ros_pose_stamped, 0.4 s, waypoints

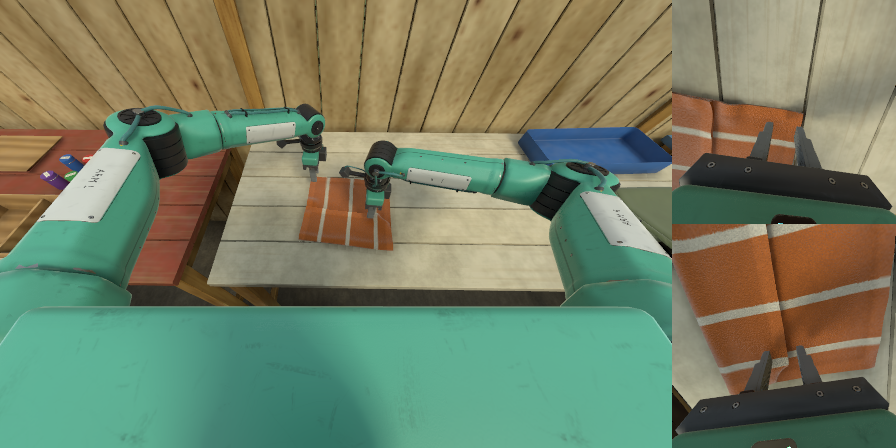R 551 -113 845, 1 -1 -100, 99 -12 1, 36. L 701 76 849, 0 0 -100, 100 -10 0, 32. Base. Head 0 58. Camera 126 0 1439, 53 0 -85, 0 -100 0
right_pose: {position: {x: 0.5514, y: -0.1129, z: 0.8451}, orientation: {x: 0.747, y: 0.665, z: -0.001, w: 0.006}}
right_gripper: {position: 0.0365}
left_pose: {position: {x: 0.7013, y: 0.0762, z: 0.8494}, orientation: {x: -0.741, y: -0.672, z: 0.000, w: 0.001}}
left_gripper: {position: 0.0316}
base: {forward: 0.0000, left: 0.0000, turn_left: 0.000}
head: {pan: 0.000, tilt: 1.011}

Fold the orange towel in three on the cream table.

right_pose: {position: {x: 0.5479, y: -0.1125, z: 0.8216}, orientation: {x: 0.747, y: 0.665, z: -0.001, w: 0.005}}
left_pose: {position: {x: 0.7013, y: 0.0761, z: 0.8493}, orientation: {x: -0.741, y: -0.672, z: 0.000, w: 0.001}}
left_gripper: {position: 0.0321}
head: {pan: -0.001, tilt: 1.009}
